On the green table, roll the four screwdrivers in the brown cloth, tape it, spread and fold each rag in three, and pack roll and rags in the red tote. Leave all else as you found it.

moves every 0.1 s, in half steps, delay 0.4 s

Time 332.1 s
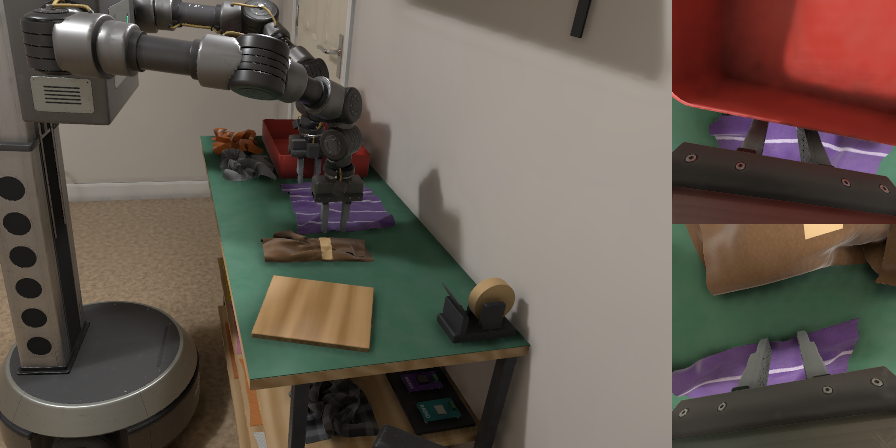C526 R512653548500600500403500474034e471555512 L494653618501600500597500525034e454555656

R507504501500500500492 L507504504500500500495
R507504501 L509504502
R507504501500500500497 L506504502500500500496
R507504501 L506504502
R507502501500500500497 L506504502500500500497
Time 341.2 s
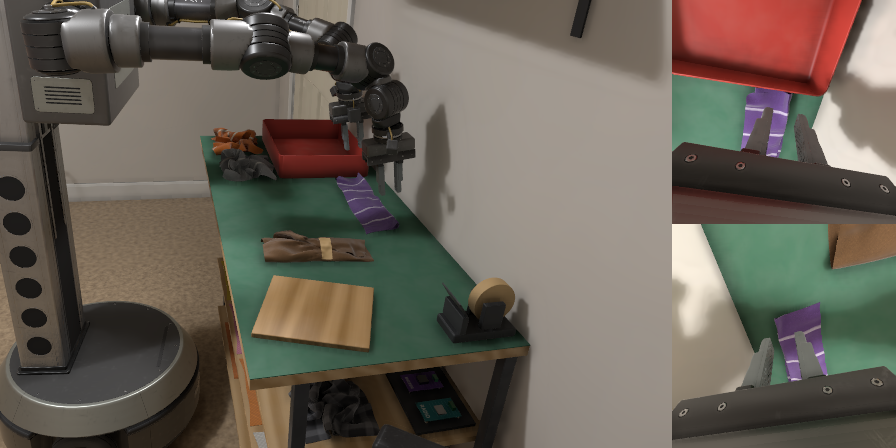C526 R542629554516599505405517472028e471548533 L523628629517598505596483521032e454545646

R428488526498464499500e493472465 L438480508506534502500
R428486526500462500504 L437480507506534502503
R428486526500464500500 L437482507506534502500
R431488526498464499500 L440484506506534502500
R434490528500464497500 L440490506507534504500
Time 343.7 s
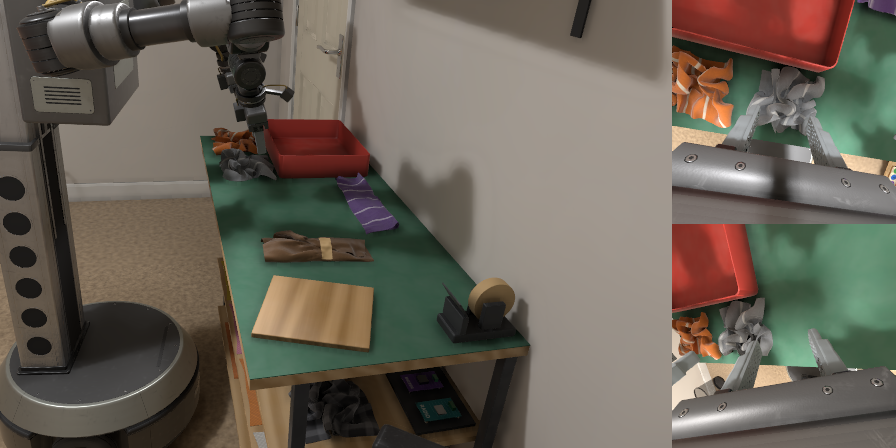C526 R463618591510592538530533411059e468531509 L447614636525596507525500403058e440514680

R501500498
hold
hold
hold
R502502507499514504500 L500504506497486500500
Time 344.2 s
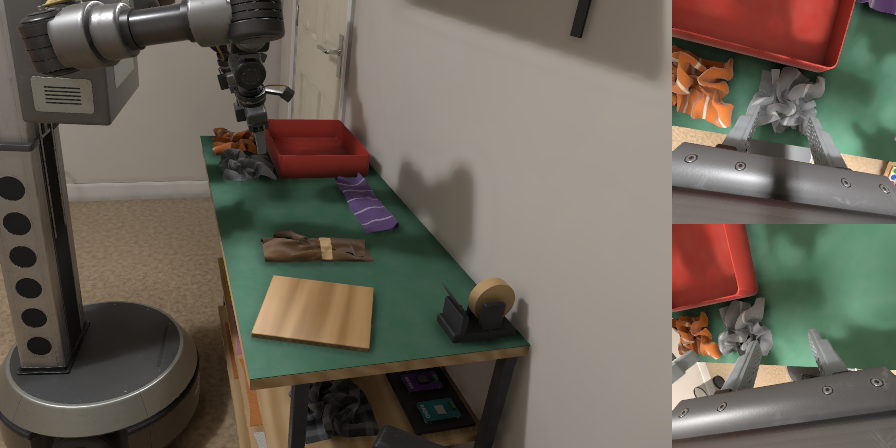C526 R463618591510592538531533411059e468531509 L448614636525597507526500403058e440514681

R502506513496528507496 L504510511495472503497
R503508515495534509500 L506514515493466505500
R503508515495534509494e501492543 L504512517495466503500
R503508515497536510500e499492541 L504512514493466502497
R502508513497534510497 L502512513493466502495
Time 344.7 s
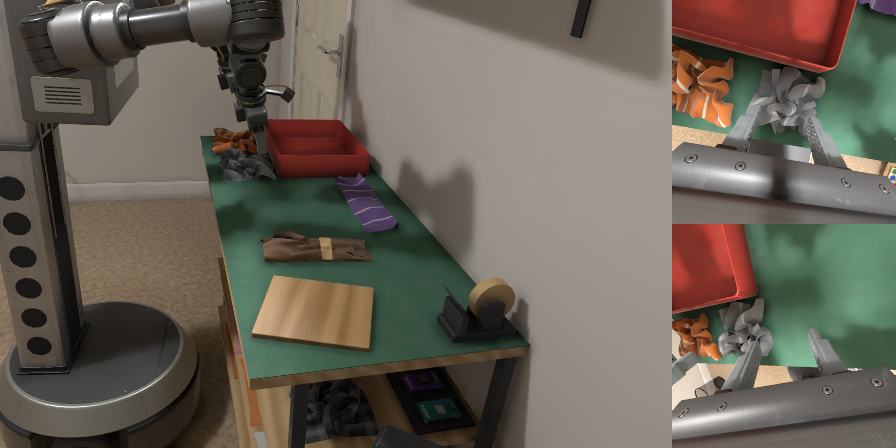C526 R463618591510592538530533410059e468531510 L448614636525597507526500404058e440514681

R501508514495534509500 L502512513495466503500
R501508517494534510500 L504510514495466503497
R503508515495534509500 L504512514493466502500
R501508514497534510495 L504512514493466502500
R501508514497534510500 L504512514493466505500e496508517
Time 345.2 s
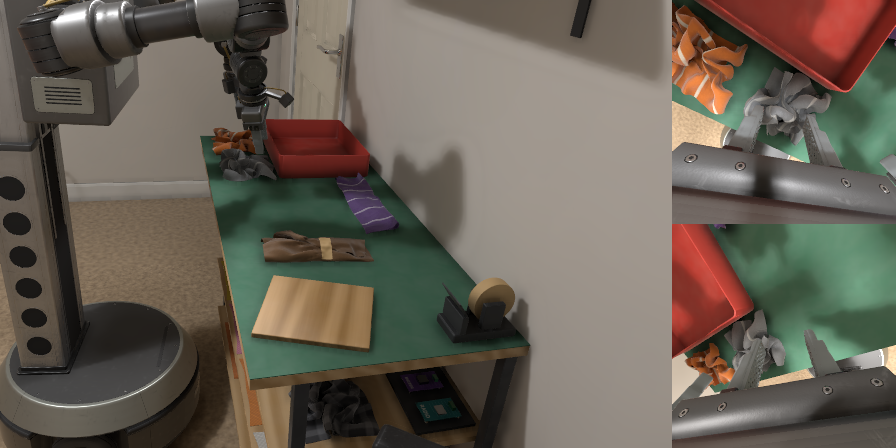C526 R464620595513595530494531405050e469530520 L449618640519598508557495418050e440518685

R504508514495534509500 L504512514493466505495
R501508514495534509497 L505512512493466502500
R501508514497534510495 L504512514493466502497
R501506514495534512500 L504510514495466503500
R501506514495534509497 L504512511495466503500
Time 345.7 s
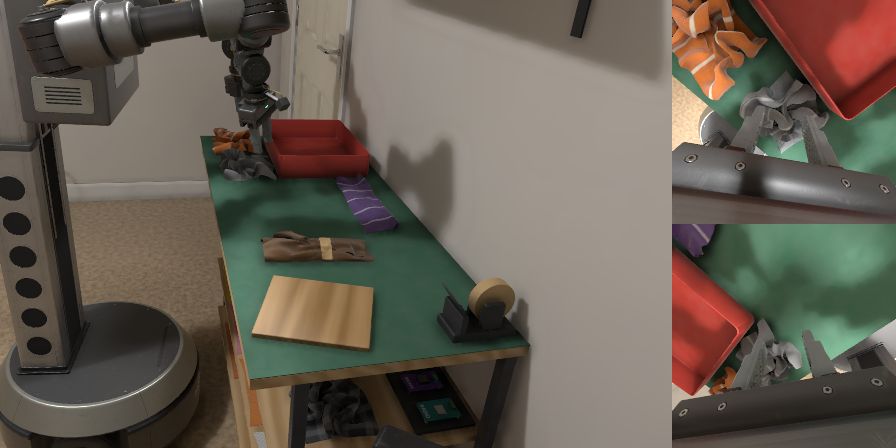C526 R465622599512597523465525410045e469531529 L450621643515599508578493438047e439521690

R501508514495534509500 L504512511495466503500
R500508516495534509500 L504512514493466502495
R500508516497534510500 L504512514493468502500
R500510518495534509497 L504514511495466503500
R501516524494534508500e492514540 L505518507495466506500
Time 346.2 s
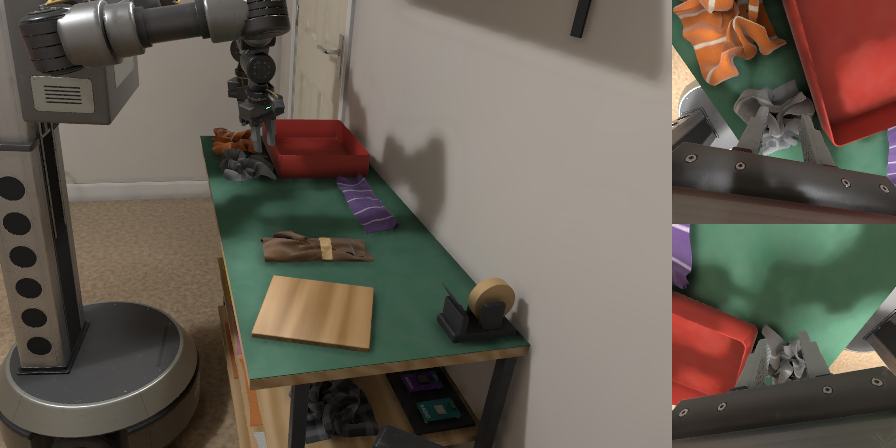C526 R465624603509599515436517425037e468533537 L451624647509599506594493466039e438524695

R503522531492534506500e486516554 L507522504496466505500e503516503
R502528538492534506500e485524561 L507528501496466505500e505516497
R500534540492534506500e481530563 L505532497498468506500e510522498
R500540531493526505500 L504538498499476504500
R500546521496516502500 L504542498499486502500
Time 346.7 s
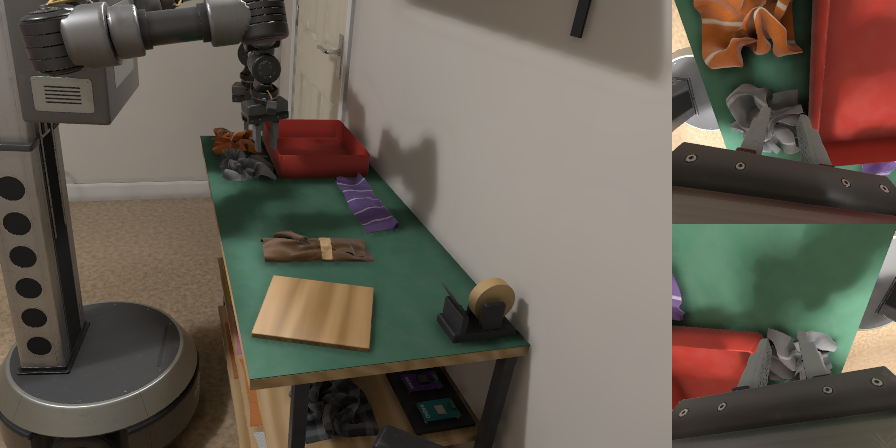C526 R465627607504600508415508448034e467537546 L452628650505600502600495498034e436529700

R501550511497506500500 L501548498
R502550504 L501548498
R500532500 L498532499500500500500
hold
R498500499
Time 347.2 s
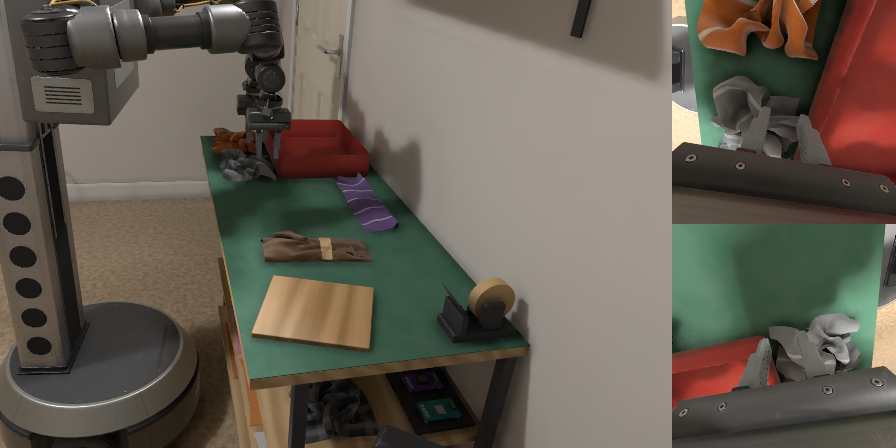C526 R466637616500600500403500474034e463545560 L454638650500600500597500525034e438536699

hold
R500502500 L500502500
R502516501 L502516501
R502532501 L500530503
R500536500 L499534502
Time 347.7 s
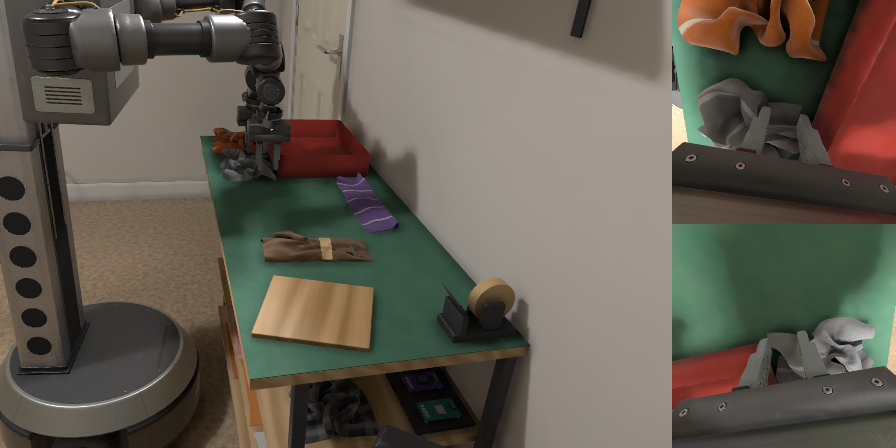C526 R466644617500600500403500475034e462550562 L454644650500600500597500525034e440542699

R499530502 L500532500
R499522502500500500497 L500524500
R500516500500500500509 L498516499
hold
R500502500 L500506500500500500497
